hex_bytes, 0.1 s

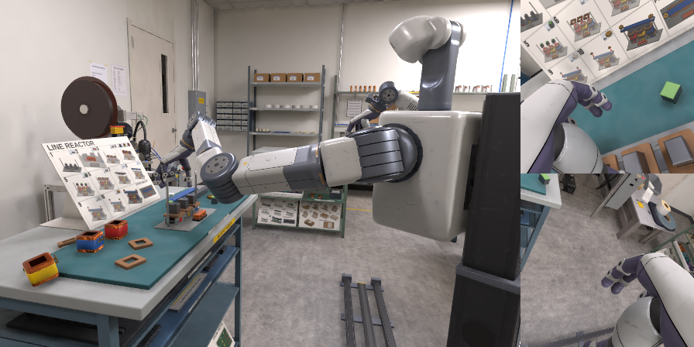R 402 98 1327, 0 100 1, -66 0 75, 66, tips 15 6 125, 24 87 126, 6 87 126, -9 40 66, -21 39 60. L -281 232 1075, 5 100 3, 100 -4 -7, 77, tips 15 -1 125, 24 -93 125, 7 -93 125, -10 -40 66, -21 -39 59. Base. Camera 1223, 0 18 98, 100 -2 0

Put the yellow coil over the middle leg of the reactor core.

8008008008008008004EE80080080080080080080080080080080080080080080071E73F7EE7E281C77D321800800800800800800800800800800800800800800800800800800
